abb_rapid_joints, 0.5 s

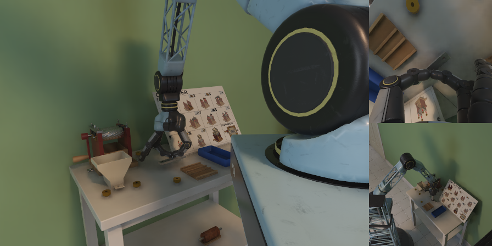R joints 64 41 2 110 -3 29 -57, 348 -551 839, 0 0 -100, 100 -6 0, 0, tips 0 -13 158, 30 109 169, 0 9 160, -30 110 169. Torso joints 506. Base. Camera 216 295 1155, 9 -97 -22, -100 -9 -4
MoveAbsJ [64.1,40.8,2.2,109.9,-3.0,29.5,-56.7], vmax, fine, tool0;
g_MoveTo 0.0;
Set_thumb [0.0,-12.8,158.4];
Set_index [30.3,108.8,169.1];
Set_middle [0.0,8.6,160.5];
Set_ring [-30.3,109.5,168.9];
Set_torso [506.1];
Set_base [0.0,0.0,0.0];

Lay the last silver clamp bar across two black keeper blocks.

MoveAbsJ [56.1,36.6,-4.7,104.6,4.2,39.4,-34.2], vmax, fine, tool0;
Set_thumb [0.0,2.1,148.4];
Set_index [30.3,99.1,174.9];
Set_middle [0.0,-14.3,144.5];
Set_ring [-30.3,101.5,173.7];
